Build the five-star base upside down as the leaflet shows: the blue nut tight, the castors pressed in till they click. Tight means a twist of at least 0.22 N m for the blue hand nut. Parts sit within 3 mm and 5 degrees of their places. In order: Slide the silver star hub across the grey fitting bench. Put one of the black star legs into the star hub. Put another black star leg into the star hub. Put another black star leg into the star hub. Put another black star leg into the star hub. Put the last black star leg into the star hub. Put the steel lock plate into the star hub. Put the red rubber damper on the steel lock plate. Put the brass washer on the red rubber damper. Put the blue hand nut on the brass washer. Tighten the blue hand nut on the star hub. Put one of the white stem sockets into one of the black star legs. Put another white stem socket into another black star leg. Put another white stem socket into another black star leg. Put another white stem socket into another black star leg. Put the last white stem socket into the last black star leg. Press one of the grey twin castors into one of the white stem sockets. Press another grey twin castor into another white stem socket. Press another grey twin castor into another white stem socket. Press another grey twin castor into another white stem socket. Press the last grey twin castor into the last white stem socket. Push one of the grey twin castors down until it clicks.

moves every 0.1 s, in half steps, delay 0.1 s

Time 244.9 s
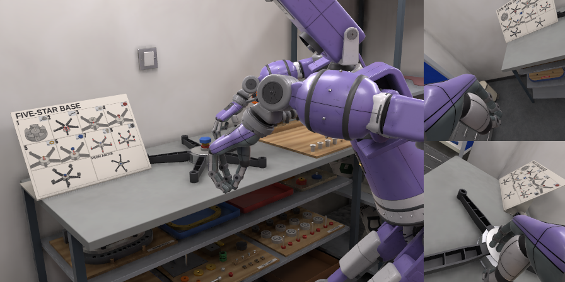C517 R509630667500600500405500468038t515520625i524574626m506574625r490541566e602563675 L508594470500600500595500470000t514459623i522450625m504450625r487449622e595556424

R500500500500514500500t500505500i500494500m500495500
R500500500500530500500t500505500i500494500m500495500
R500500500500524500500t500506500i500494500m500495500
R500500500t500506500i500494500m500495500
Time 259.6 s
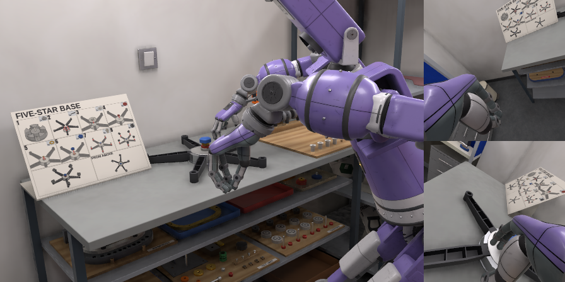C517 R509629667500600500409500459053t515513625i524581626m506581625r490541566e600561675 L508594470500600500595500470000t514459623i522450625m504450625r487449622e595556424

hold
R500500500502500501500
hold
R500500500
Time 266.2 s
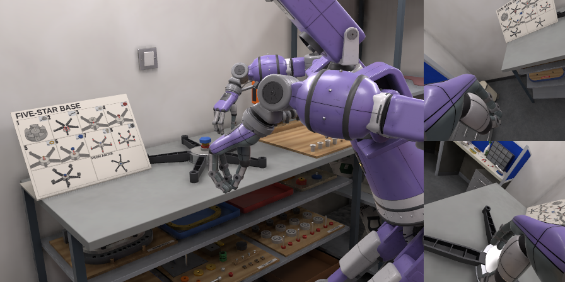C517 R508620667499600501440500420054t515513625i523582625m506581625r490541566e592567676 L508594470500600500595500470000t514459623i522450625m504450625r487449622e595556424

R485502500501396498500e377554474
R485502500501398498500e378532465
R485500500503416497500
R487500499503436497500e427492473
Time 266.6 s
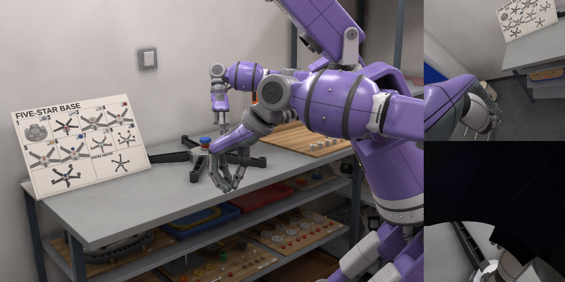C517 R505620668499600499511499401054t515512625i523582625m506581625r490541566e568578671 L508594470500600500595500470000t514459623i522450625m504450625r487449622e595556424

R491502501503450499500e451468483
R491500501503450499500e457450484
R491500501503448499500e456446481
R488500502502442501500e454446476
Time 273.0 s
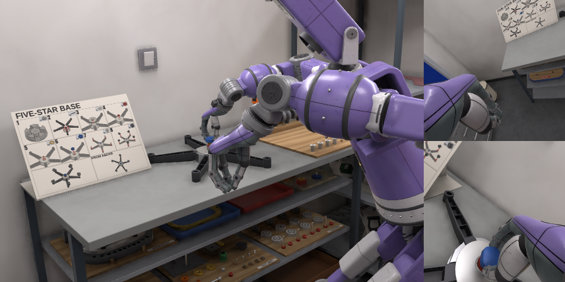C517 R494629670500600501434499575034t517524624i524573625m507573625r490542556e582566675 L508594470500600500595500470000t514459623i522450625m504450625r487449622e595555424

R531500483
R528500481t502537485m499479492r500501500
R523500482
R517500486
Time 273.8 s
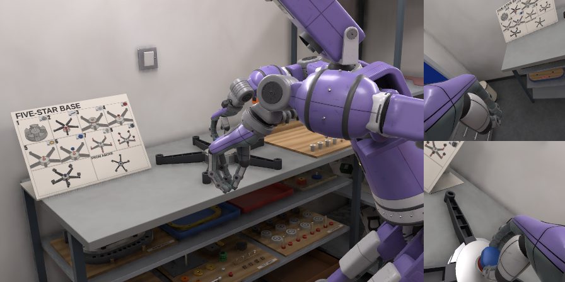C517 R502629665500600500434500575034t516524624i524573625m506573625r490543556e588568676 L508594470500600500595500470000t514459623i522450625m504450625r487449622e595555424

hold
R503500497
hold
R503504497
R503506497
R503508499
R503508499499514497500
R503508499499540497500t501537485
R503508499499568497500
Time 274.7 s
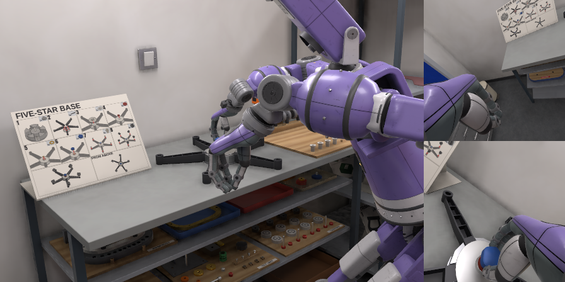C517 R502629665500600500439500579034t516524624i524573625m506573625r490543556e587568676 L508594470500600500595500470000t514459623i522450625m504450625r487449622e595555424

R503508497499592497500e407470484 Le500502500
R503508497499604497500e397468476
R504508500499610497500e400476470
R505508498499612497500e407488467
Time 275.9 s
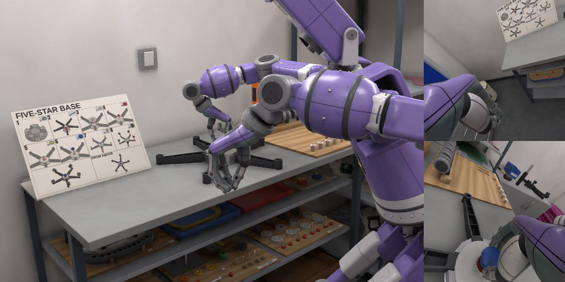C517 R502629665500600500600500499034t516523624i524572625m507571625r490543556e547565662 L508594470500600500595500470000t514459623i522450625m504450625r487449622e595556424

R502506496500610500500
R502506496500610500500
R502506496498608499500
R499506497498610499500
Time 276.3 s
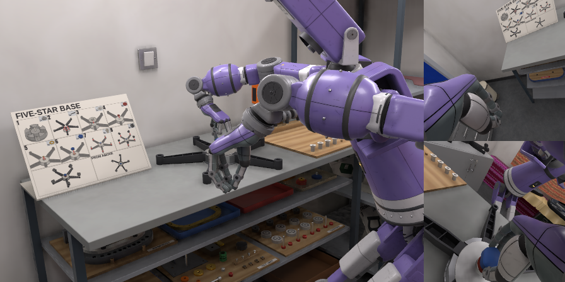C517 R503629665500600501570501429034t516522624i524571625m506571624r490543556e550567663 L508594470500600500595500470000t514459623i522450625m504450625r487449622e595556424

R499506497498612499500e579498538
R499506497497610501500
R499506497497610501500
R498504499497610501500
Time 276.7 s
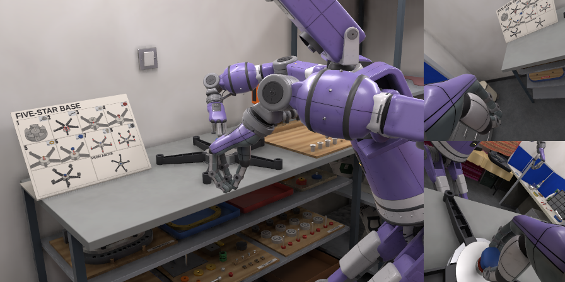C517 R503629665500600500499500400034t515522624i524571625m506571625r490543556e565567671 L508594470500600500595500470000t514459623i522450625m504450625r487449622e595556424

R498504499500612500500
R498504499500606500500
R500504500497604501500
R500506500497594501500
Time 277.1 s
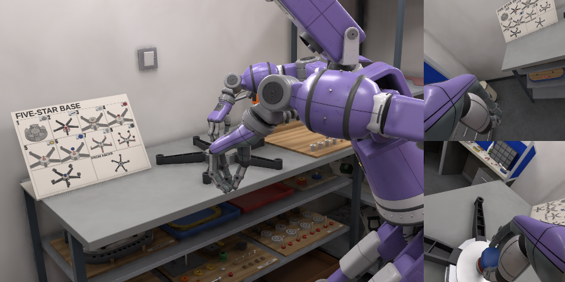C517 R503629665501600501429501430034t515522624i524571625m506571625r490543556e586569675 L508594470500600500595500470000t514459623i522450625m504450625r487449622e595556424

R500504500499580502500t504540484m499481493
R500504500499564502500
R499504502499536502500
R499504502499514502500
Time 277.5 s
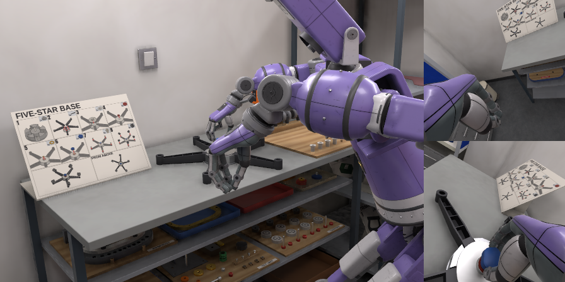C517 R502629665500600500403500475034t514522624i524571625m506572625r490543556e598569675 L508594470500600500595500470000t514459623i522450625m504450625r487449622e595556424

hold
hold
R500500500
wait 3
R499502502t503531490i498486496m500485495
R501504503t501511498i499495499m500495499
R501504503501500498500t500499500i500501500m500501500
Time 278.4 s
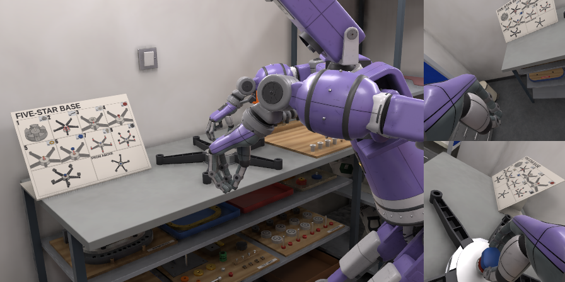C517 R502629665500600500403500477034t514522624i524571625m506572625r490543556e599569675 L508594470500600500595500470000t514459623i522450625m504450625r487449622e595556424

R501502503t500499500i500501500m500501500
R501502503t500498500i500501500m500501500
R503502503500496500500t500498500i500501500m500502500
R501502503500474500500t500494500i500505500m500505500r500499501
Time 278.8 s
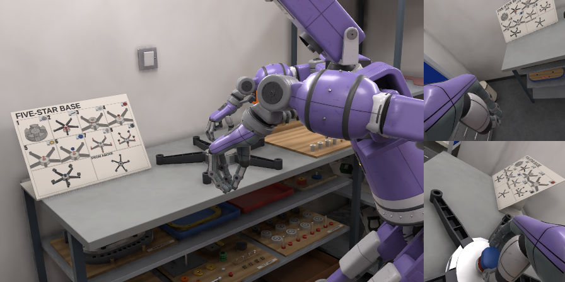C517 R503629665500600500403500477039t515520624i524574625m506574625r490543556e598569675 L508594470500600500595500470000t514459623i522450625m504450625r487449622e595556424

R501502503500448500500t500491500i500510500m500510500r500498505
R499500502500424500500t500494500i499510500r500497507
R498498499500408500500i500504500m500503500r500498506
R498498499500400500500i500498500m501498500r500499505
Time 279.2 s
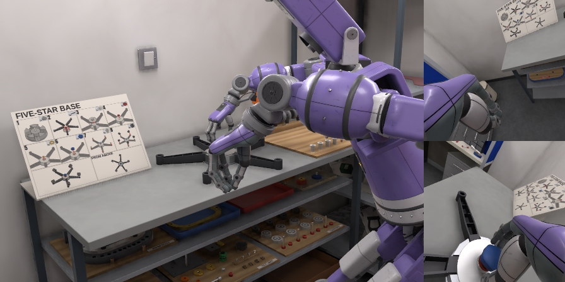C517 R503630666501600500421501439057t514512624i524584625m506584625r490541562e594569676 L508594470500600500595500470000t514459623i522450625m504450625r487449622e595556424

R498500499500398500500
R498500499500394500500r500500502
R498500499500392500500e391498475
R499502497501392498500
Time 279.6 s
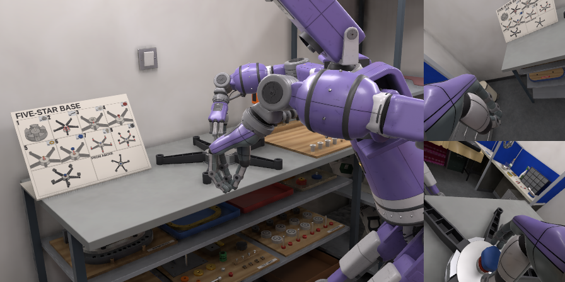C517 R503629666500600500482499402054t514512624i524582625m507581625r490540566e576569674 L508594470500600500595500470000t514459623i522450625m504450625r487449622e595556424

R498500499503394499500
R500502500503394499500
R500500500503394499500
R500500500503392499500
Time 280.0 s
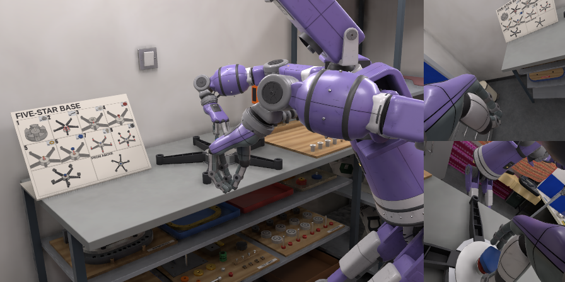C517 R503629665499600499555499416054t514512624i524582625m507581625r490540566e556569667 L508594470500600500595500470000t514459623i522450625m504450625r487449622e595556424

R500500500503392499500e459486474
R499500502504396500500e475472483
R499500502504396500500e485464489
R500500500503394499500
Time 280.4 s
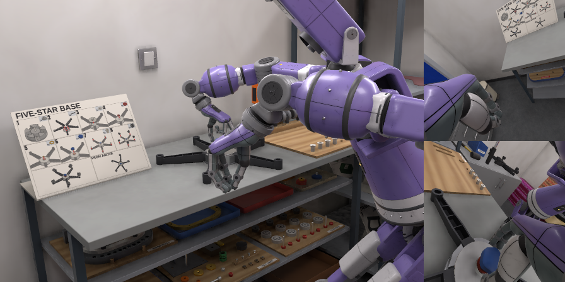C517 R503629665500600500597500478054t514512624i524582625m507581625r490540566e547567662 L508594470500600500595500470000t514459623i522450625m504450625r487449622e595555424

R502500501500394500500e514472508
R500500500500394500500
R500500500500396500500
R500500500500396500500
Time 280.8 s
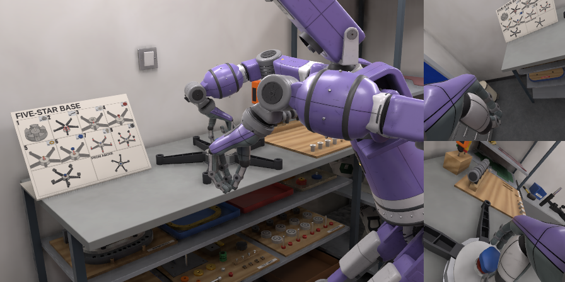C517 R503629665500600500585500552054t514512624i524582625m507581625r490540566e549561663 L508594470500600500595500470000t514459623i522450625m504450625r487449622e595556424

R500500500500396500500
R500500500500396500500
R502500501500396500500
R500500500499398502500
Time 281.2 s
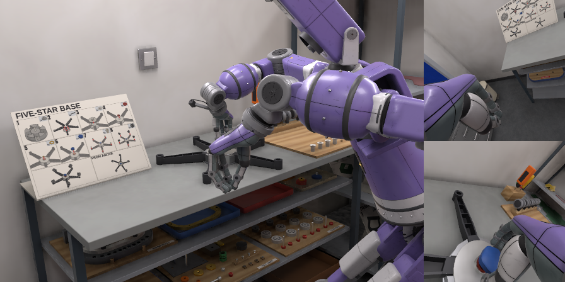C517 R503629665501600500527500596054t514512624i524581625m507581625r490540566e560560668 L508594470500600500595500470000t514459623i522450625m504450625r487449622e595556424

R500500500499396502500
R500500500500410500500
R502500501500430500500
R500500500499458502500
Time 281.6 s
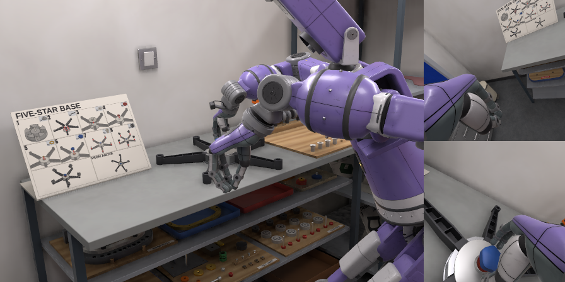C517 R503629665501600500459500591054t514512624i524581625m507581625r490540566e578565674 L508594470500600500595500470000t514459623i522450625m504450625r487449622e595556424

hold
hold
R499502502500500500500
hold
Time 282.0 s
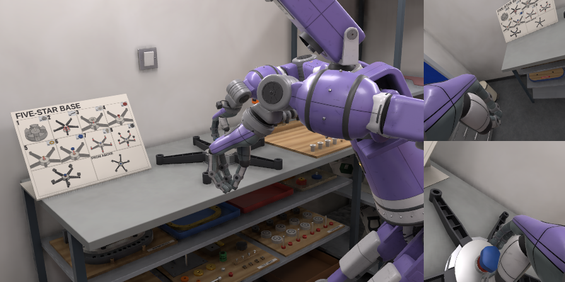C517 R503629665500600500448500585054t514512624i524581625m507581625r490540566e584567675 L508594470500600500595500470000t514459623i522450625m504450625r487449622e595556424

R502500501
Rt501502500i500498500m500498500
R498498499500502500500t501505500i500495500m500495500
Ri500495500
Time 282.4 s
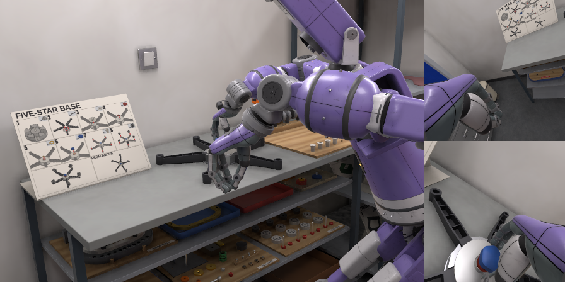C517 R503629665500600500448500585052t515513624i524580625m507580625r490540566e584567675 L508594470500600500595500470000t514459623i522450625m504450625r487449622e595556424

R498498499t500505500i500495500m500495500
Rt500504500i500495500m500495500
Rt500504500i500495500m500495500
Rt500504500i500495500m500495500
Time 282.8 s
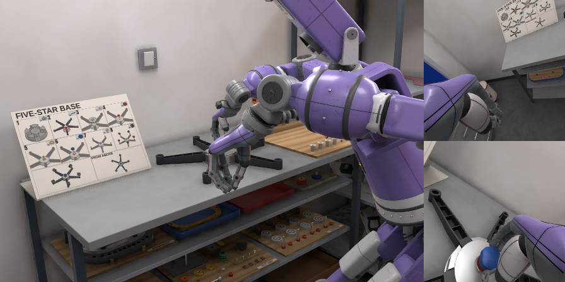C517 R502629665500600500449500586040t515518624i524574625m507574625r490540566e583567675 L508594470500600500595500470000t514459623i522450625m504450625r487449622e595556424

Rt499500500i500499500m500499500
Rt501514498i499493499m499494498r500500499
R500504500t502529492i498486496m499487495r500500497
R500508500t504540485i498480494m499481492
R500510500r500500497
R500512500500504500500t506539485i498479494m500481493r500500497
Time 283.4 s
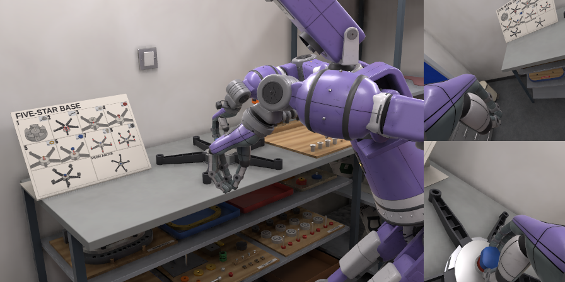C517 R502629665500600500448500586035t514521624i524571625m506571624r490540563e583567675 L508594470500600500595500470000t514459623i522450625m504450625r487449622e595556424

R500514500498526499500i497479494
R500512500498554499500r500500497
R500514500499582497500
R500514500499602497500t507539485r500501497
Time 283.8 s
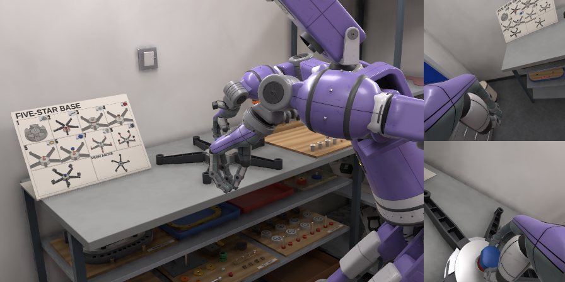C517 R503629665499600500465500594034t513522624i525571625m507571624r490540560e578565674 L508594470500600500595500470000t514459623i522450625m504450625r487449622e595556424

R499512502501612498500
R499512502501616498500e409492463
R499512502499614497500r500501499e420500464
R499512502499616497500e436504466
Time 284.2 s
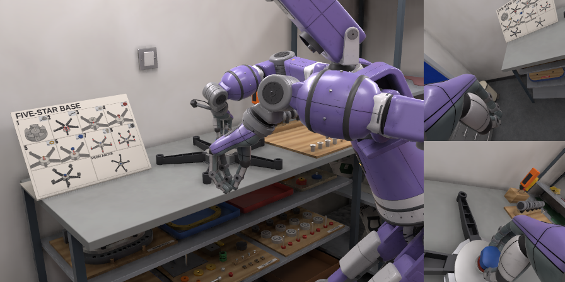C517 R502629665499600500539500592034t514521624i524571625m507570624r490541557e560562668 L508594469500600500595500470000t514459623i522450625m504450625r487449622e595555424

R499512502499616497500e445514470
R499512502501612498500t505539485r500501499e457506473
R501512503500612500500e471506481
R501512503500614500500
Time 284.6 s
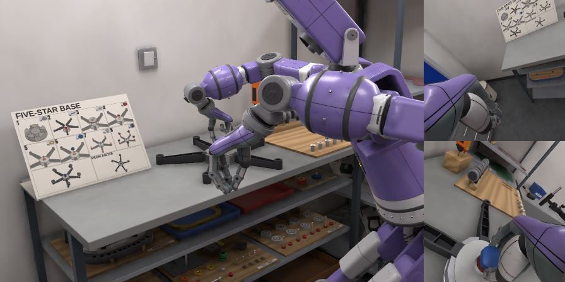C517 R502630665500600500594500534034t514521624i524571625m507570624r490542556e548563662 L508595469500600500595500470000t514459623i522450625m504450625r487449622e595556424

R501512503498614499500
R501512503498614499500
R501512503500616500500
R501512503501616498500
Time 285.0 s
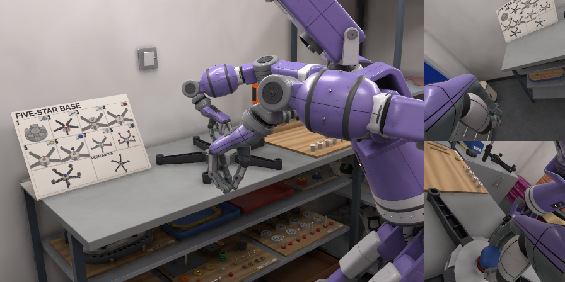C517 R502630665500600500589500455034t513521624i524571625m507570624r490543556e547566661 L508595470500600500595500470000t514459623i522450625m504450625r487449622e595556424

R501510503498614499500
R504510502498614499500
R504510502500616500500
R504510502500616500500
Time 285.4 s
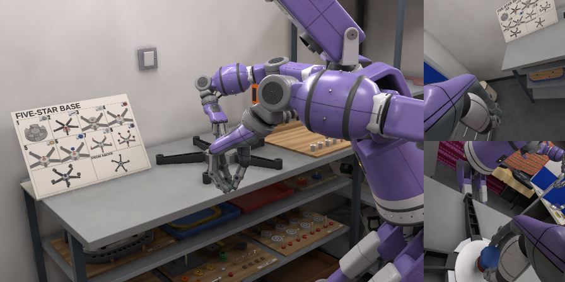C517 R502630665500600500528500404034t513521624i524571625m507570624r490543556e559568668 L508594470500600500595500470000t514459623i522450625m504450625r487449622e595556424

R504510502498614499500
R504510502498616499500
R502510501498610499500t507540484i497480494
R504510500500602500500
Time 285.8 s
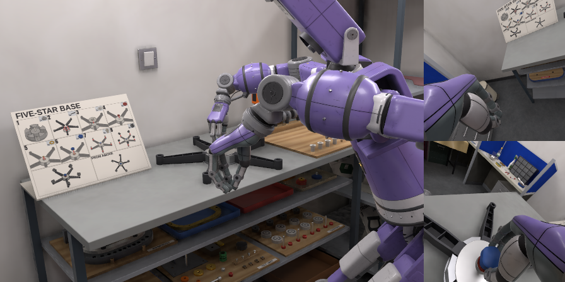C517 R502630665501600501448501414034t513521624i524570625m507570624r490543556e582569675 L508594470500600500595500470000t514459623i522450625m504450625r487449622e595556424

R503510499499592502500
R503510499499582502500
R503510499497554501500
R501510498498524499500
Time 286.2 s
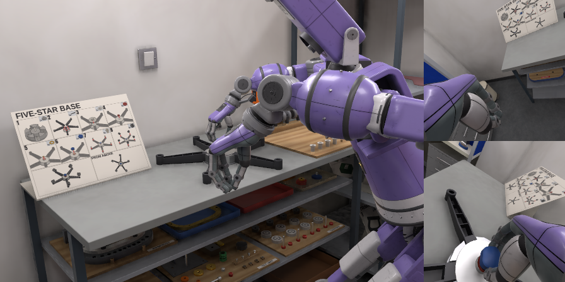C517 R502630666500600500405500470034t513522624i524571625m507570624r490543556e598569675 L508594470500600500595500470000t514459623i522450625m504450625r487449622e595556424

hold
hold
R500500500500500500500
hold
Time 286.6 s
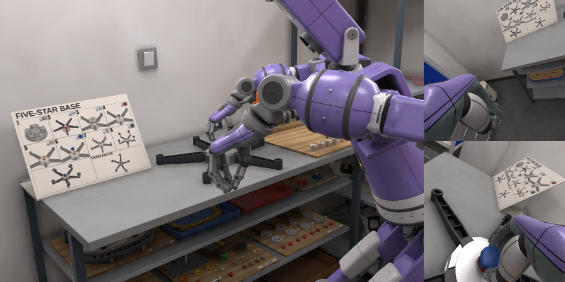C517 R502630666500600500403500475034t513521624i524570625m507570624r490543556e598569675 L508594470500600500595500470000t514459623i522450625m504450625r487449622e595556424

R498502499t508539485m499481493
hold
hold
R500500500
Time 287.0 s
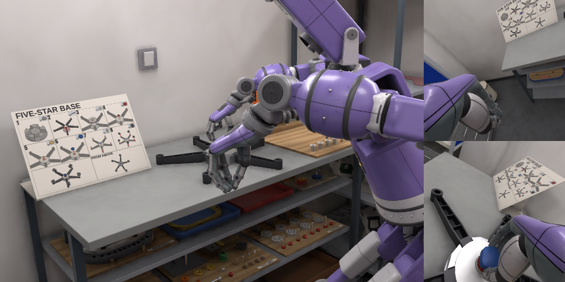C517 R502630666500600500403500475034t515521624i524571625m506570625r490543556e598569675 L508594470500600500595500470000t514459623i522450625m504450625r487449622e595556424

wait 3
Rt503527492i498486497m500488496
Rt500507499i500497499m500497499
Rt500499500i500501500m500501500
Rt500499500i500501500m500501500
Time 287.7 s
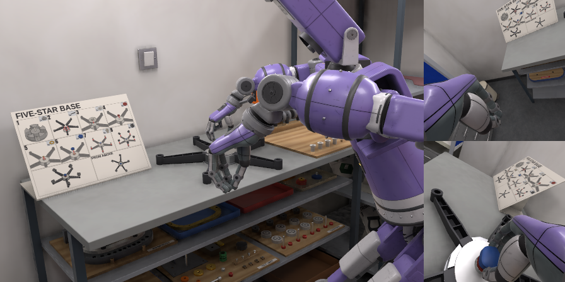C517 R502630666500600500403500475035t516520624i524571625m506570625r490543556e598569675 L508594470500600500595500470000t514459623i522450625m504450625r487449622e595556424

Rt500499500i500502500m500501500
Rt500498500i500502500m500502500
Rt500494500i500506500m500507500r500499502
Rt500492500i499508500m500511500r500499505
Rt500495500i499506500m500508500r500499506
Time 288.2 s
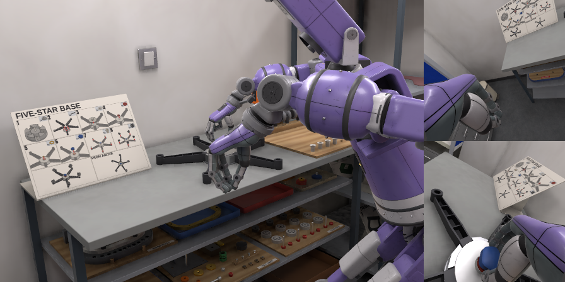C517 R502630666500600500403500475043t515516624i525575625m506574625r490543556e598569675 L508594470500600500595500470000t514459623i522450625m504450625r487449622e595556424

Rm500503500r500499506
Rt500501500r500499505
Rr500499504
hold
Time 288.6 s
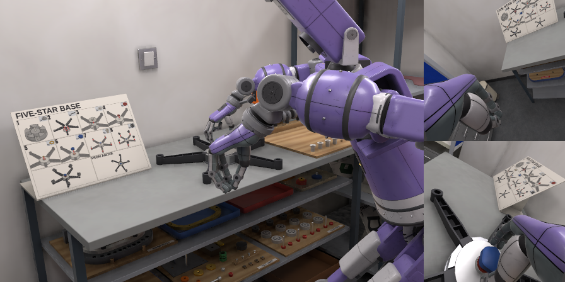C517 R502630666500600500403500475055t515511624i524581625m506582625r490541564e598569675 L508594470500600500595500470000t514459623i522450625m504450625r487449622e595556424

hold
R500498500
R501488498
R501476492
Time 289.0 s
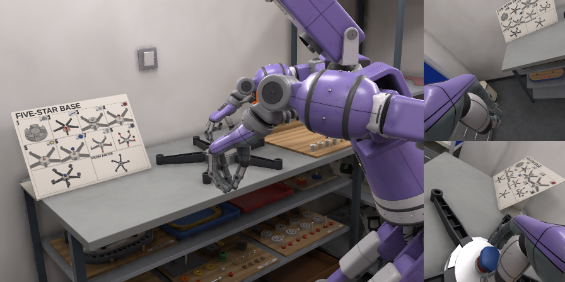C517 R502629666500600500403500475054t515512624i524581625m506581625r490540566e598569675 L508594470500600500595500470000t514459623i522450625m504450625r487449622e595556424

R500464478500494500500
R496462457500486500500
R492474427501476498500
R489490404501470498500
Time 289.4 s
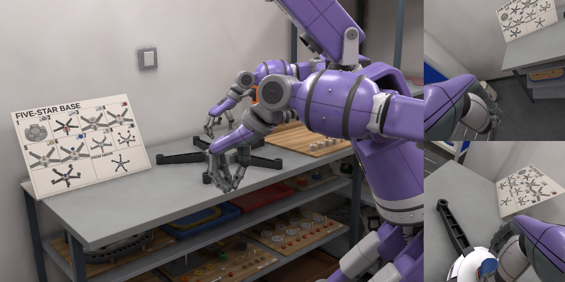C517 R502622659500600500405500469054t515512624i524581625m506581625r490540566e598569675 L508594470500600500595500470000t514459623i522450625m504450625r487449622e595556424

R488498391500466500500
R489500389500464500500
R489500387500464500500
R489502387498464499500
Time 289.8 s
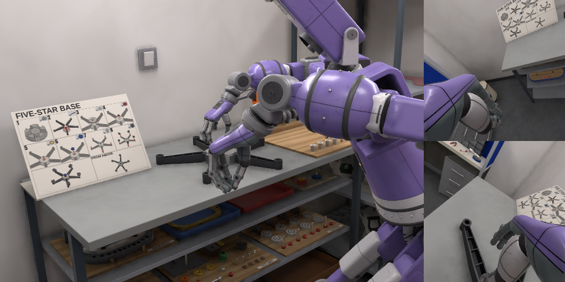C517 R500622637500600501415501447054t515512624i524581625m506581625r490540566e590568676 L508594470500600500595500470000t514459623i522450625m504450625r487449622e595556424

R488502386498464499500
R488500391500466500500e424492489
R489500398499468502500e428490485
R491498409499470502500e431496479
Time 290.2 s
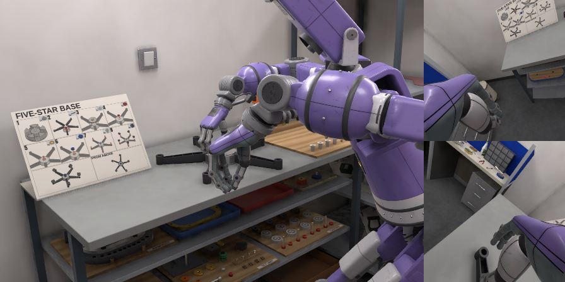C517 R497622613500600501432501427054t515512624i524581625m506581625r490540566e575568674 L508595470500600500595500470000t514459623i522450625m504450625r487449622e595556424

R492502421498474499500e439502480
R493508440498480499500
R498516464
R499518482500494500500
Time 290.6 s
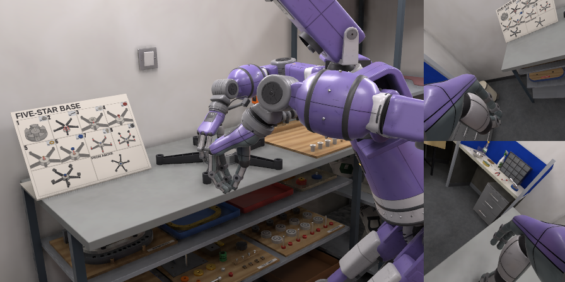C517 R496623598500600500445500416054t515512624i524581625m506581625r490540566e561568669 L508595470500600500595500470000t514459623i522450625m504450625r487449622e595556424

hold
R500504500
hold
hold
R500500500 B499500498
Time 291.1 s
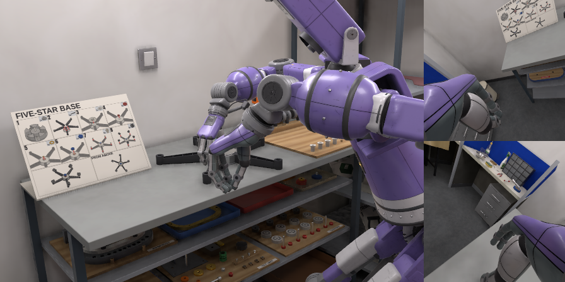C517 R496625597500600500446501416054t515512624i524581625m506581625r490540566e560569669 L508594470500600500595500470000t514459623i522450625m504450625r487449622e595556424

B496500489
B490501474
B483502456
B477502442
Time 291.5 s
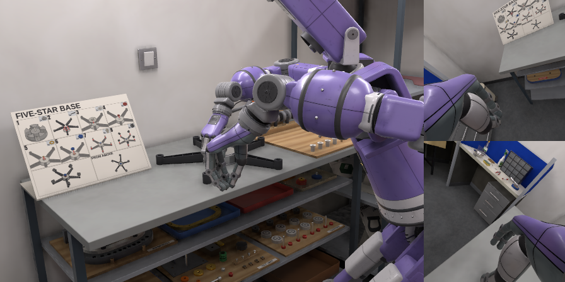C517 R501625602501600500442501418054t515512624i524581625m506581625r490540566e566569670 L506595474500600500594500466000t514459623i522450625m504450625r487449622e592556425

B473503434
B472503430
B472503430
B475503435
